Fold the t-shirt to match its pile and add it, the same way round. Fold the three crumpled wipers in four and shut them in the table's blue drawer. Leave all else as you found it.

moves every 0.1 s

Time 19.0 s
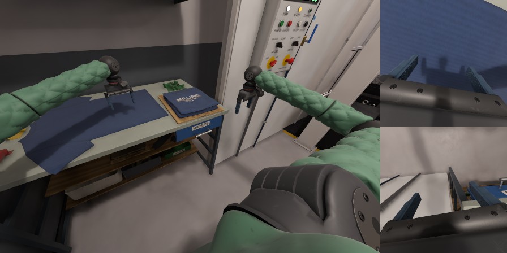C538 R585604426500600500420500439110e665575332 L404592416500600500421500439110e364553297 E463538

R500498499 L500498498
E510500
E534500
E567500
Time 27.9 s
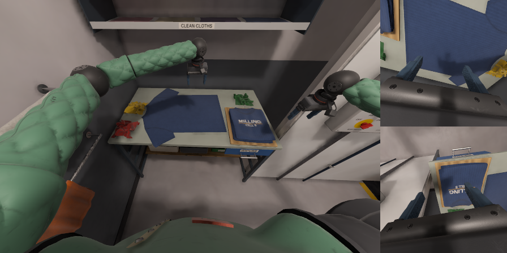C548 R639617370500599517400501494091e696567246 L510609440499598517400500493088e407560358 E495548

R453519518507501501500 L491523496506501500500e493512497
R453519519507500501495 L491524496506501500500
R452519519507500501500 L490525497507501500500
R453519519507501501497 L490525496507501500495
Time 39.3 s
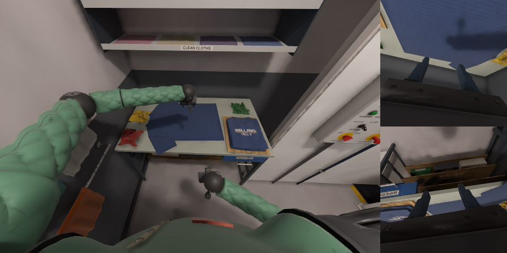C548 R526694327496586551400500493064e638664240 L498651436500587550400500500064e389581348 E495548

R491499497
hold
R497499499
hold
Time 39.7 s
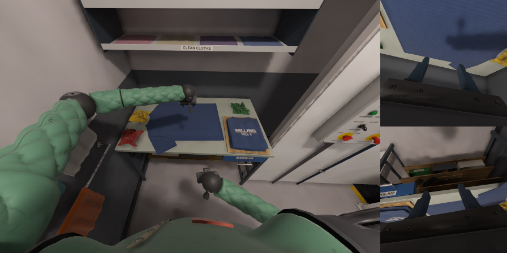C548 R523694326495587550400500491064e636665241 L498651436500587550400500500064e389581348 E495548

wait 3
L500498498
L501499497
L503500496500501499500
L505501495e505509500
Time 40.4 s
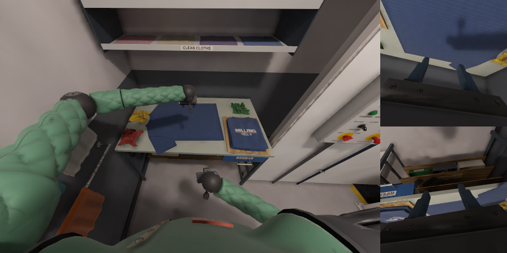C548 R523694326495587550400500491064e636665241 L499651436501587550400501500064e389582348 E495548

L507501493500502499500e505512499
L509502491499502499500e506513499
L510502490499503498500e506513499
L511503490499503498500e506515498
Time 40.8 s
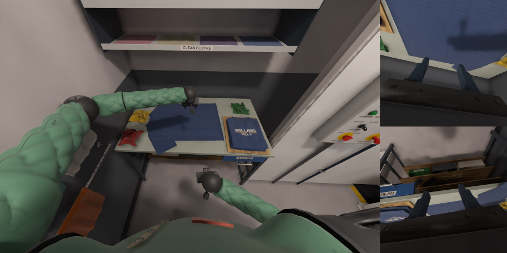C548 R523694326495587550400500491064e636665241 L502652433503587549400502502064e390586348 E495548

L512503489499503498500e506517497
L514504487499503497500e507519497
L516503486499504497500e506520496
L516503485499505497500e507522495
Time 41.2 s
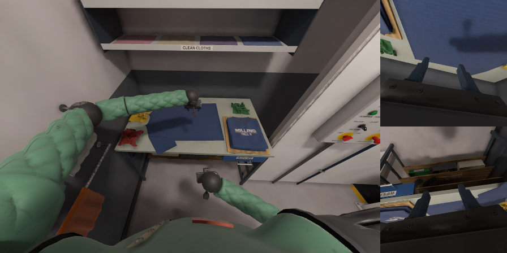C548 R523694326495587550400500491064e636665241 L509655428509588547401506508064e391593346 E495548

L517502484500505497500e507523494
L518503483500505496500e507525493
L519502482499505496500e508526493
L519501482499505496500e509527492
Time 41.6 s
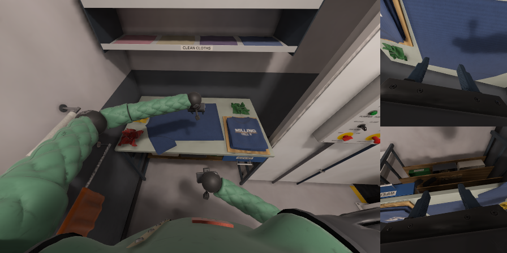C548 R523694326495587550400500491064e636665241 L516656422517587545402511515064e393602343 E495548

L519501481500505495500e509528490
L518501481500505495500e508529488
L518500480500505495500e509530487
L517499481500505495500e509531486
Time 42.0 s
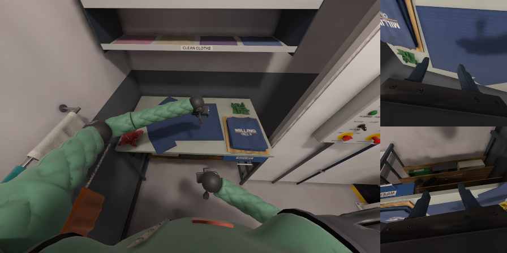C548 R523694327495587550400500491064e636665241 L524657415525587543404517521064e396614338 E495548

L515498481500504494500e509531485
L515498481500504494500e509532483
R499498499 L514497481500504494500e510533481
L512496482501504494500e510533480
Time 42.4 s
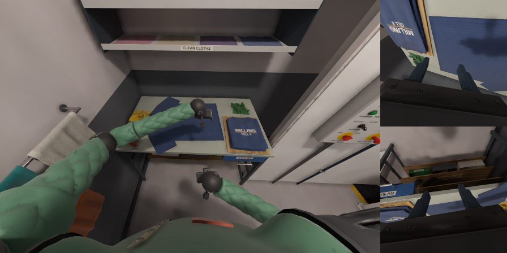C548 R523694327495587550400500491064e636665241 L531657407536584541407526528064e399627331 E495548

L510496482501504494500e510534478
L508496483501503493500e510533476
L506495484502503493500e510533474
L503495485502502494500e510532473
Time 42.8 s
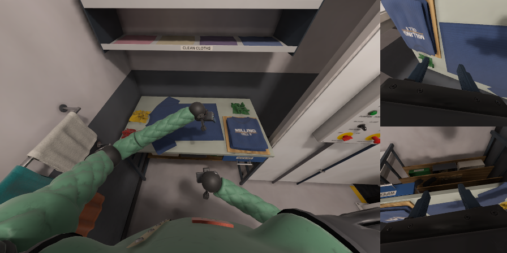C548 R523694327495587550400500491064e636665242 L535655401545579540412534533064e402641321 E495548

L500495485502502494500e511533471
L498495486502501494500e511532469
L495496487502501494500e511532467
L492497488502500494500e512530466
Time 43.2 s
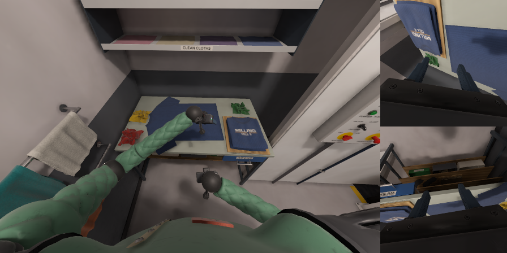C548 R523694327495587550400500491064e636665242 L535654395553574541416540536064e406654309 E495548

L489498488502499494500e512529464
L488498488502499495500e512527463
L485499488502499495500e513526462
L482501489503498496500e513526460
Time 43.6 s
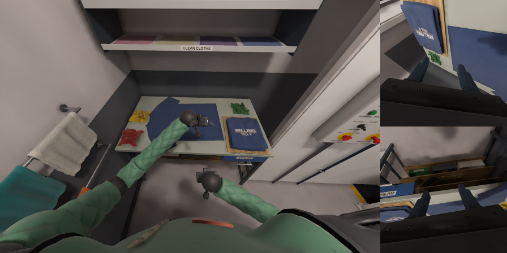C548 R523694327495587550400500491064e636665242 L530654391558569543419546536064e410666293 E495548

L479503490503497496500e512524460
L476504489502496496500e513522458
L474505489502496497500e513520458
L471507488502496498500e513518457
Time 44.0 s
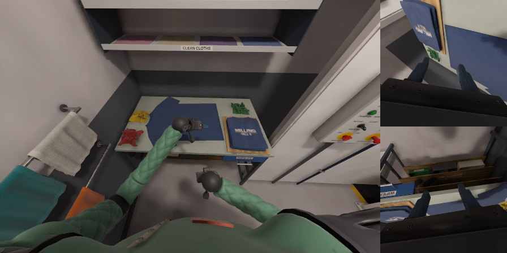C548 R523694327495587550400500491064e636665242 L521656387559565548419549534064e415676274 E495548

L468509488502496499500e512516456
L466510488502495499500e512514456
L464512486501494500500e513513455
L463513484501494501500e513511456
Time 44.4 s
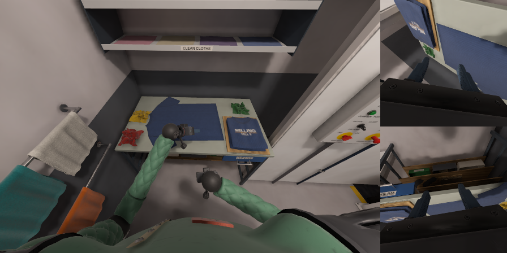C548 R523694327495587550400500491064e636665242 L507660382557563553418549529064e420683255 E495548

L462515483501494501500e512509455
L460516482501494502500e512507455
L459516480500494503500e512505456
L458518478500494503500e512504455
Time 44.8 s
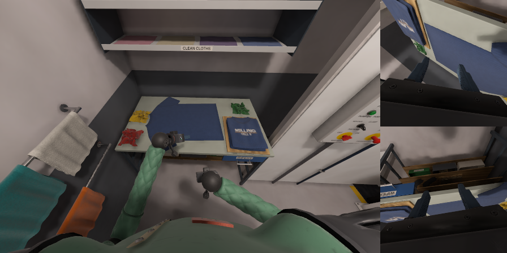C548 R523694328495587550400500491064e636665243 L493666376551563558415547524064e424686236 E495548

L457519476500494503500e511502455
L457518475500494504500e511500457
L457517474499494505500e511498458
L458518472499494505500e511497459
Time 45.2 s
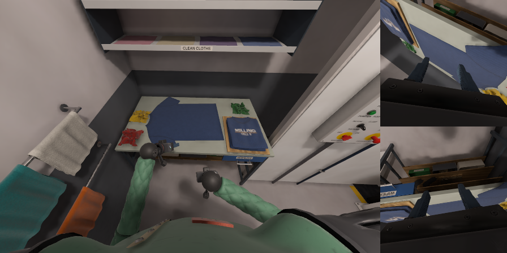C548 R523694328495587550400500491064e636665243 L473675365542567562411542516064e429686216 E495548

L458517470498494506500e511495459
L458517469498495506500e510494460
L459516468498495506500e510493462
L460516467498495506500e510493463
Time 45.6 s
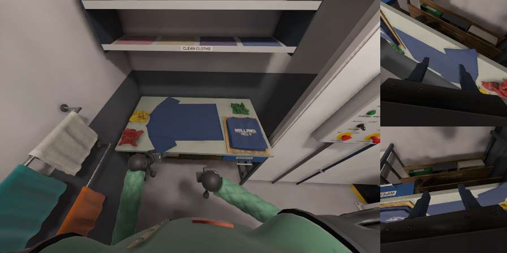C548 R523694328495587550400500491064e636665243 L456683352532571562407535508064e432683199 E495548

L462513467497495507500e509491465
L463512466497496507500e509490466
L464511466497496507500e508489467
L467510467497496506500e508490470
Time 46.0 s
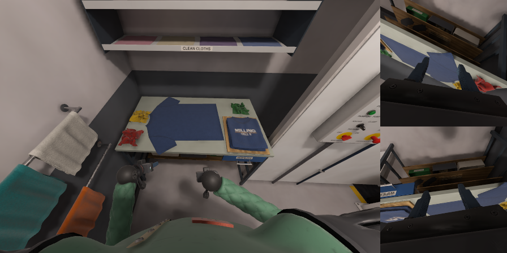C548 R523694328495587550400500491064e636665244 L441688338521576561403526501064e436679184 E495548

L468509467497497506500e507489472
L470508467497497507500e507489473
L472506469497497507500e507489475
L473505469497498506500e507489477
